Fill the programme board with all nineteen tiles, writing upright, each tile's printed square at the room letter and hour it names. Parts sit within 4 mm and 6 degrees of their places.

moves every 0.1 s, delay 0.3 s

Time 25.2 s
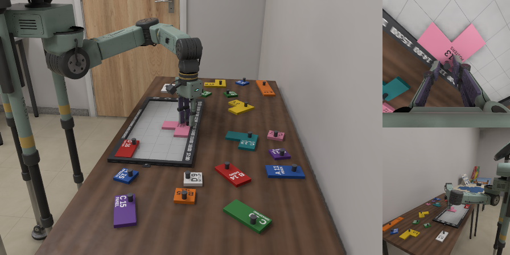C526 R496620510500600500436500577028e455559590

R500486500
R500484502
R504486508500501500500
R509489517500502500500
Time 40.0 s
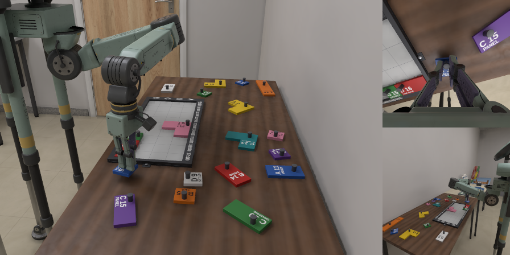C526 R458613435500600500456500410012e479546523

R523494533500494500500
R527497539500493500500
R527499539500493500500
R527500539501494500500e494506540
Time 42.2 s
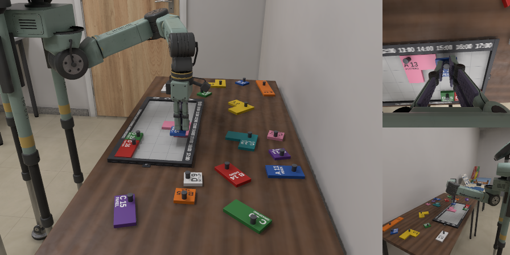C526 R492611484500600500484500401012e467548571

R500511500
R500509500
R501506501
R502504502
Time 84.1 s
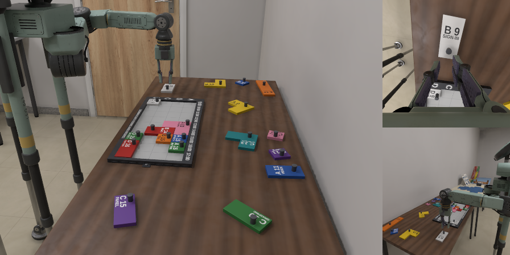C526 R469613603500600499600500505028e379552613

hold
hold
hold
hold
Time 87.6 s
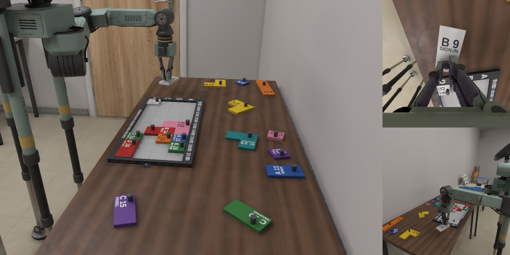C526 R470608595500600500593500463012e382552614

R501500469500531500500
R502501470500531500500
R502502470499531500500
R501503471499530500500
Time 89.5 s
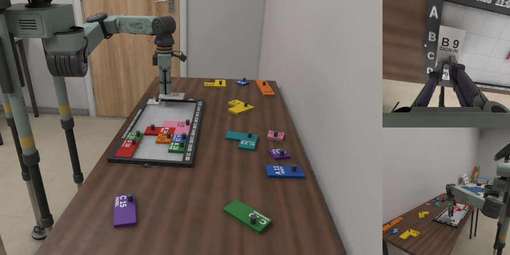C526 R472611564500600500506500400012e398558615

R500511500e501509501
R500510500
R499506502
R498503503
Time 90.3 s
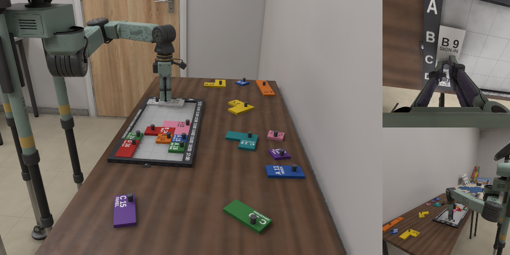C526 R472619565500600500507500400012e397563616

hold
R500501500500500500516
hold
hold
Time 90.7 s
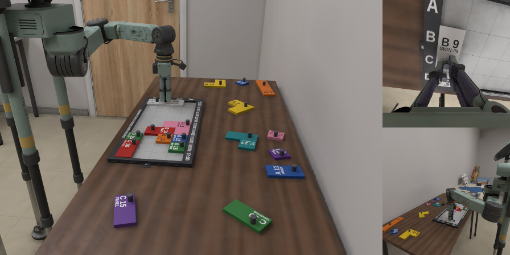C526 R472619565500600500506500400012e397563616

hold
hold
hold
R500497500
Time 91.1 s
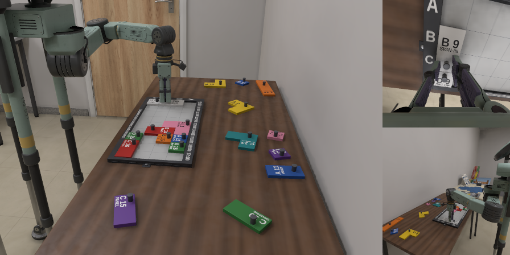C526 R472620565500600500506500400028e397563616

R500492500
R500488500
R500485500
R503485503
R508488508
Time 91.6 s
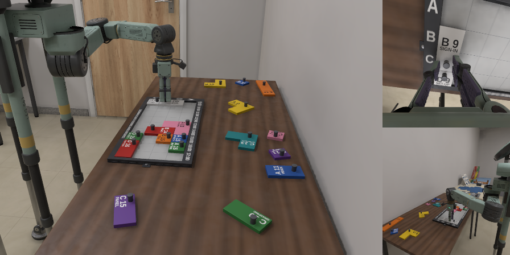C526 R472618565500600500506500400028e397562616

R518491518
R531494530
R539497538
R541499541
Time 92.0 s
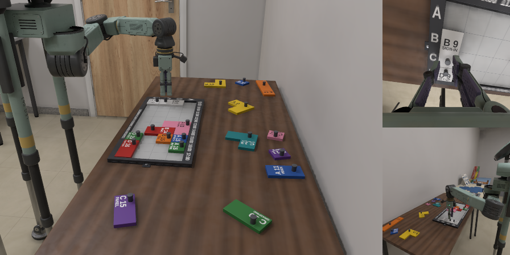C526 R474611568500600500506500400028e399559615

R541500542
R543501542
R543501542
R543500542
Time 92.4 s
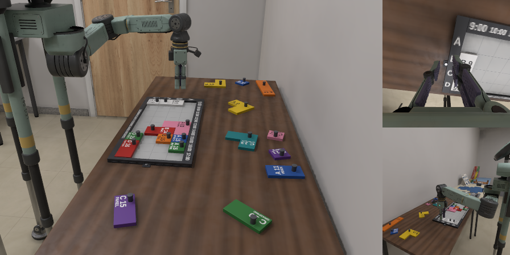C526 R489610582499600499506499400028e405559615

R542501542
R542502542
R541504540
R539506538
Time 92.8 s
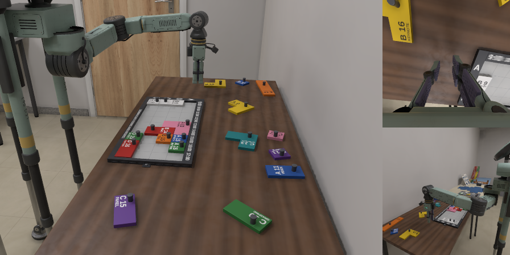C526 R510610602499600499506499400028e423560610

R533506533
R525505524
R516504516
R508503508
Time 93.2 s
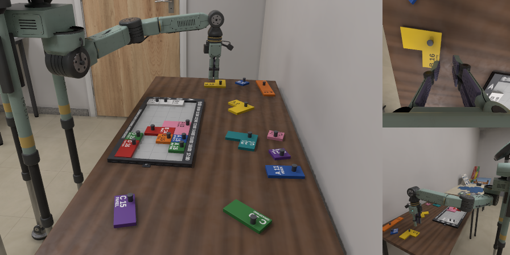C526 R527612619499600498507499400028e441561602

R503502504
R501501501501500499500
hold
hold
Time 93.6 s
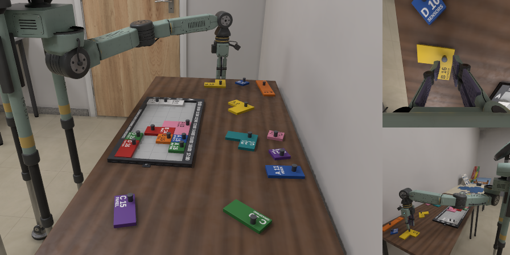C526 R532613625499600499506499400028e447562597

hold
hold
R501505501
R501510502
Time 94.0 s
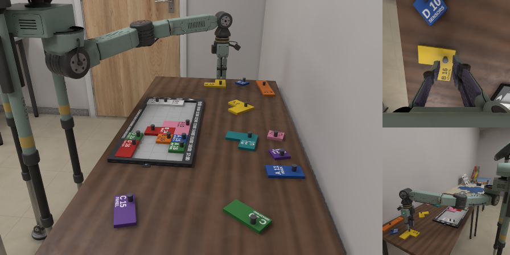C526 R532613626500600500507500400028e447562598

R501514502
R501514501
R500511500
R500507500
R500503500
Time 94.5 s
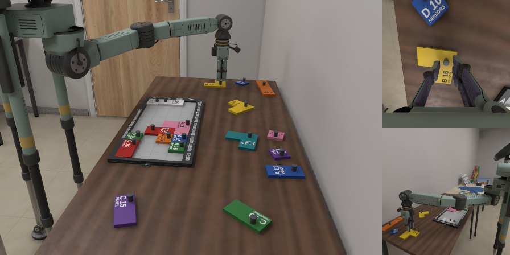C526 R533617626500600500507500400028e447564598

hold
hold
hold
hold
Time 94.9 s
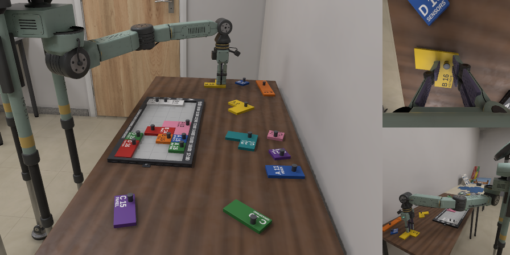C526 R533621626500600500507500400028e447566598

R500500500500500500472
hold
hold
hold
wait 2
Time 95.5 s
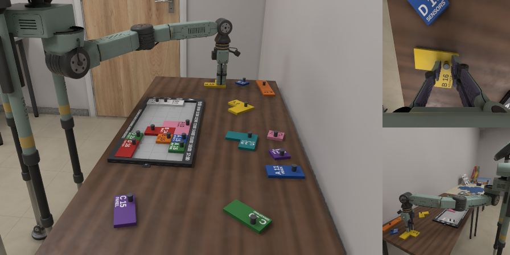C526 R533621626500600500507500400015e447566598

hold
hold
R500498500
R500493500
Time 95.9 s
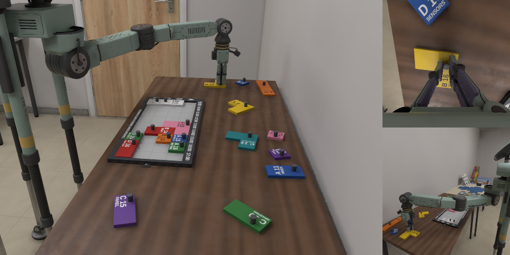C526 R533621626500600500507500400012e447566598

R500487500
R500481500
R500479499
R497481492500502500500
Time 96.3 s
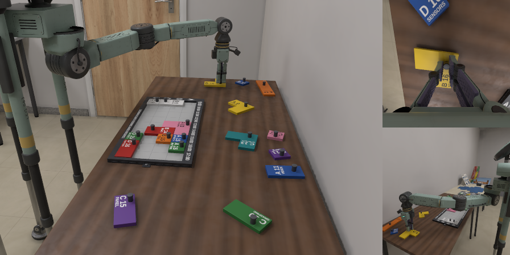C526 R533619626500600500507500400012e447565598

R494486482500505500500
R487490465500510500500
R482493451499514500500
R479496442499516501500e474502515
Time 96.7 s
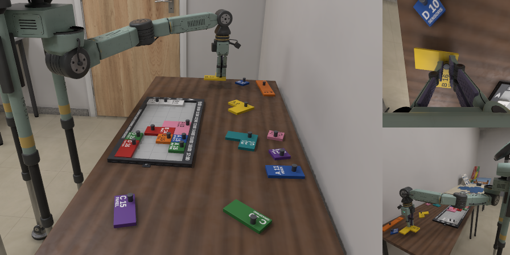C526 R532610622501600501503501400012e445560599

R478499440499516501500
R478501440499517501500
R478500440499517501500
R478500439499517501500
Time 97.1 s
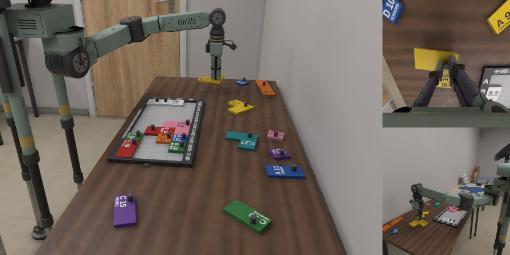C526 R523608599501600501480501402012e433560606

R479500439499517501500
R479500439499516501500
R478500438499517501500
R478500439499517501500
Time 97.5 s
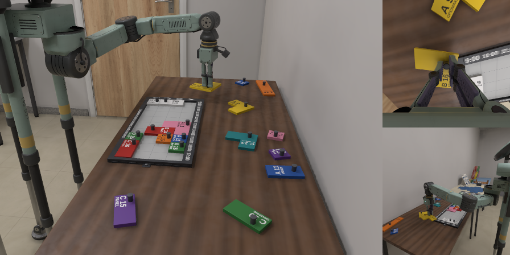C526 R514608573501600501456501410012e431559607

R479499440499517501500
R479499439499517501500
R479500439499517500500
R479500440499517500500e528501481
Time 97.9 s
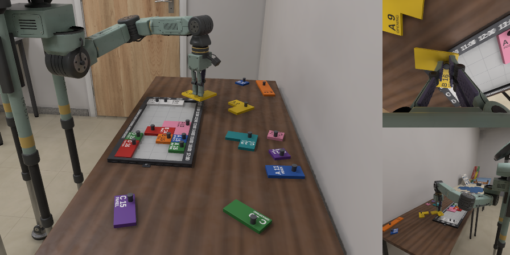C526 R505608549500600500438501422012e434558605

R479500439500517500500
R479500439500516501500
R479500441499516501500
R478500439499517500500
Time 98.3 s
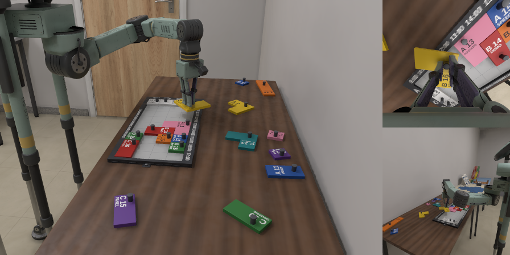C526 R495608519501600501418501443012e448557596

R479500441499516500500
R479501439499517500500
R479502440499517500500
R480503443500516500500
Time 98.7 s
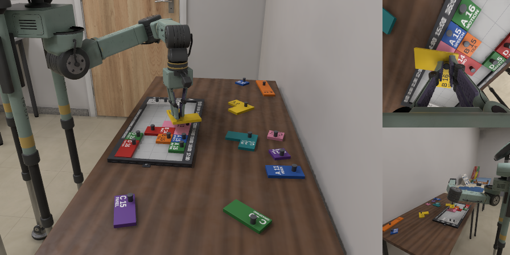C526 R487608497500600501407500462012e459555585

R482504448500514500500e523502453
R485504459499511500500
R490503472499508500500
R495502484499505500500
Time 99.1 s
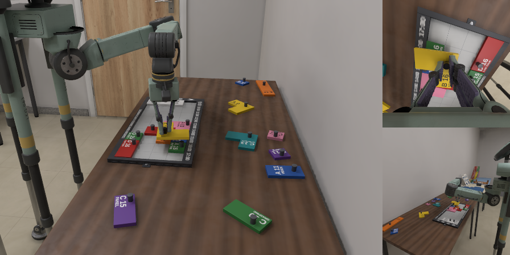C526 R478609471500600501401500486012e472553564

R498501493
hold
hold
hold
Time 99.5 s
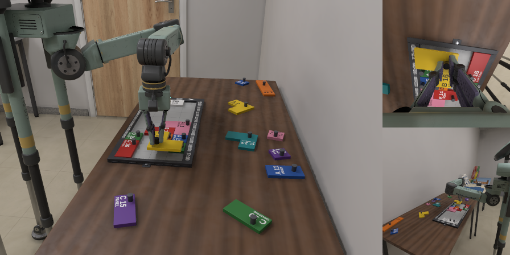C526 R474611460500600500400500497012e478554551

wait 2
R501506500
R501511500
R500513501
R500512501
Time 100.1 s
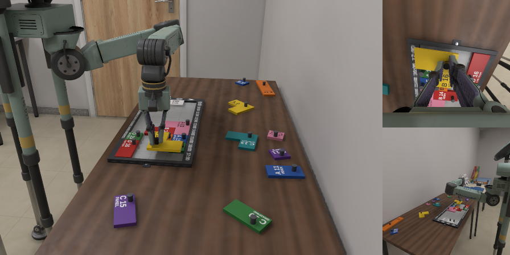C526 R474611460500600500400500496012e478554550

R500511500
R500509499
R502506499
R503504500
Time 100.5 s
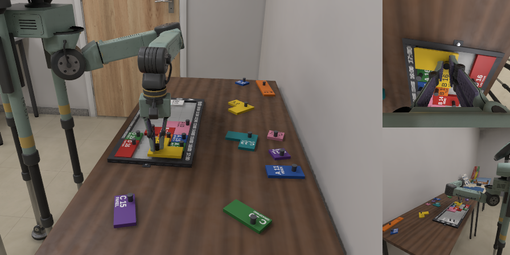C526 R474616460500600500400500496012e478557551

R502502500
R501502500
hold
hold
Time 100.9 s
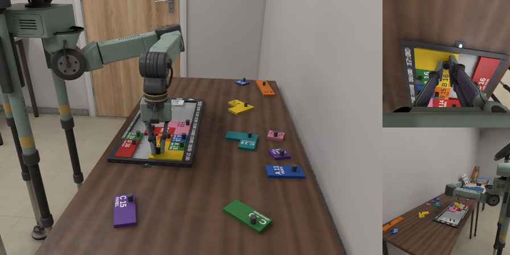C526 R475619460500600500400500496012e478558550

R501501500500500500516
hold
hold
R500500500
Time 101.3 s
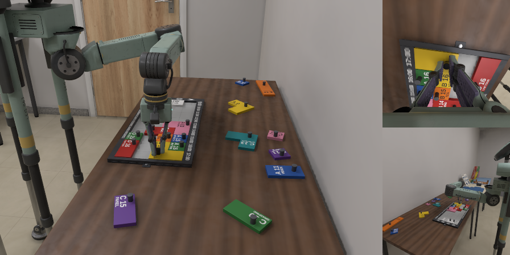C526 R475619460500600500400500496012e478559550

hold
hold
R500499500
R500495500
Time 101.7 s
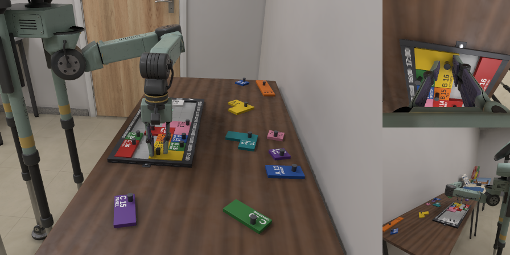C526 R475619460500600500400500496028e478559551

R500490500
R500486500
R500485499
R499486493
R496490485
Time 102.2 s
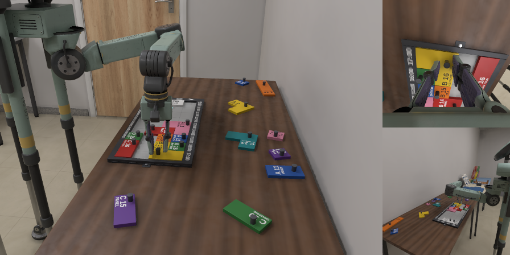C526 R475617460500600500400500496028e478558551

R493493470
R489496457500501500500
R488498451
R488500450500501500500
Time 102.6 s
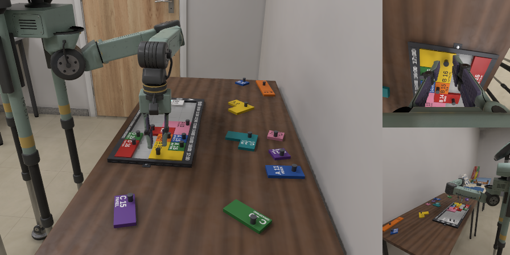C526 R474612457500600500400500496028e478554547

R487501448
R487503448
R488505452499501499500e495507453
R489506456
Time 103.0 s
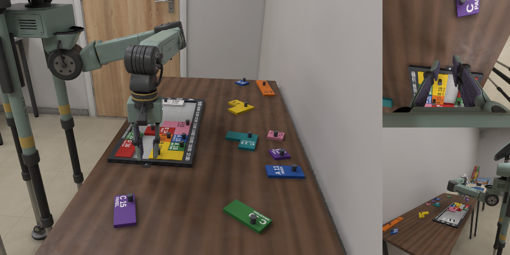C526 R469610437500600501400500498028e481553526

R491506465499501500500
R494505475
R497503487
R499502494
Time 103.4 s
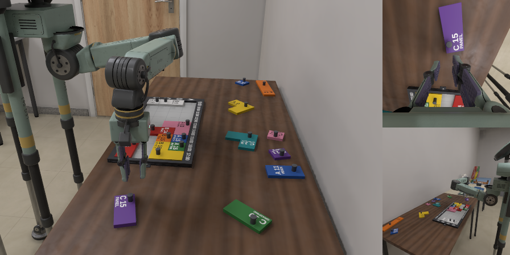C526 R464612416500600501400500499028e478555505

hold
hold
hold
hold
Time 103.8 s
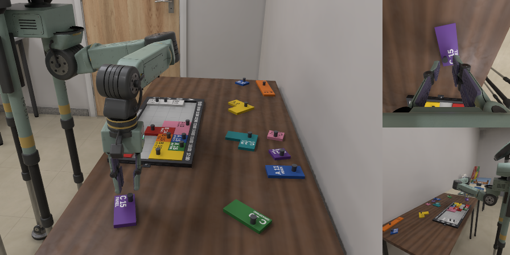C526 R462613408500600500400500499028e476556498

hold
R501505500
R502511500
R502514499
R502514499
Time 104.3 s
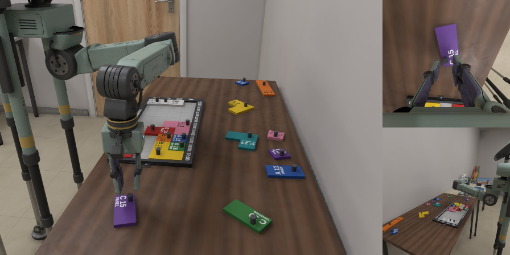C526 R462614408500600500400500499028e477556498

R501510500
R500507500
hold
hold
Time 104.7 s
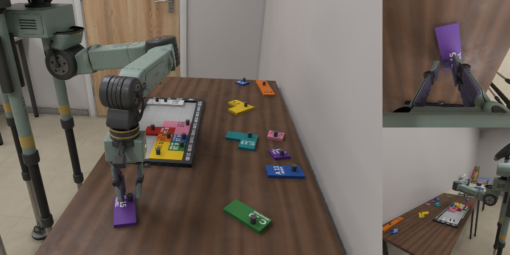C526 R463620408500600500400500499028e477558498

hold
R500500500500500500472
hold
hold
hold
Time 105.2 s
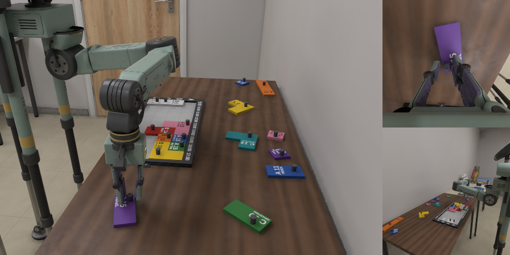C526 R463621408500600500400500499028e477559498

hold
hold
hold
hold
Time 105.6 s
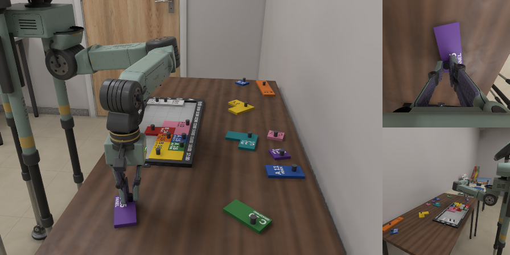C526 R463621408500600500400500499013e477559498

R500496500
R500490500
R500484500
R500479501
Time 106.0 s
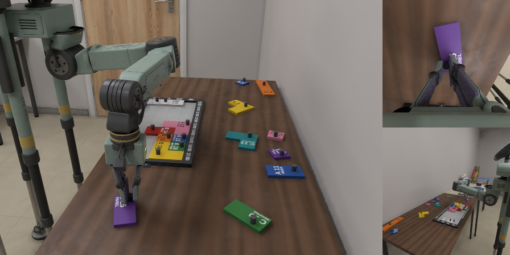C526 R463621408500600500400500499012e477559497

R500479505500501500500
R501484512
R502488527501503500500
R503491546501505500500
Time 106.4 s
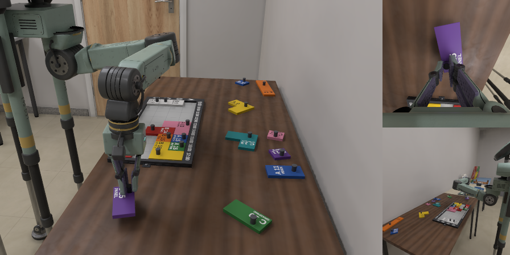C526 R463612409500600500400500500012e477555498

R504495559500506500500
R504498563500507501500
R503500563501507501500
R503500565501507501500
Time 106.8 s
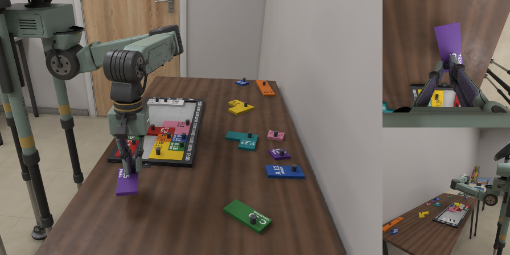C526 R464608427501600499400501506012e480552516

R504501564501507500500e493507563
R504502563501507500500e489512562
R504503562501507501500e484512560
R503504559501506501500
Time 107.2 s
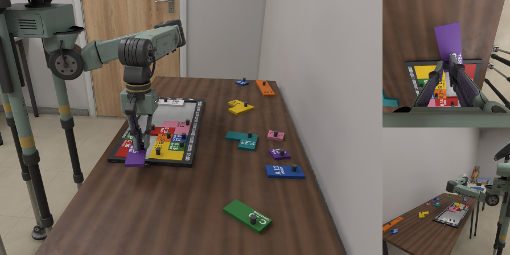C526 R466608451500600499401501515012e480553538

R503505550501505500500
R502504538501504500500
R501503523501503501500
R501502512
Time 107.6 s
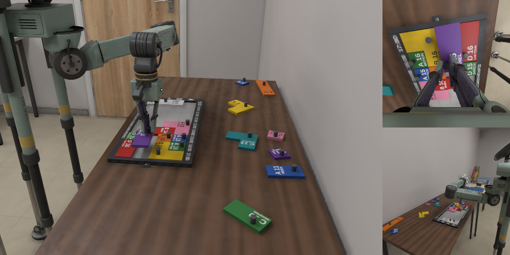C526 R467609478500600499403501525012e473558565

R501501504
hold
R500500500
hold
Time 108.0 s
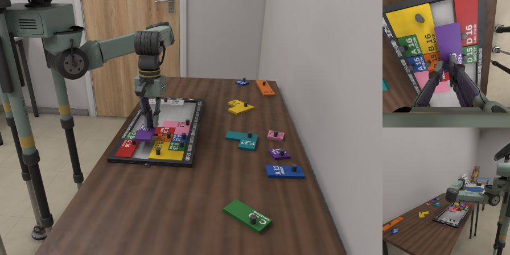C526 R468611486500600500404500528012e467560576

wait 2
R501506500
R502511500
R501513500
R500512500
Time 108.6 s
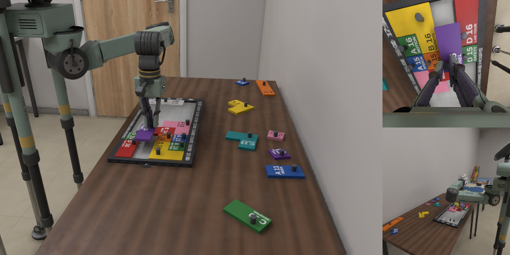C526 R468612486500600500404500528012e467561576

R500511500
R500509500
R500506501
R500504502
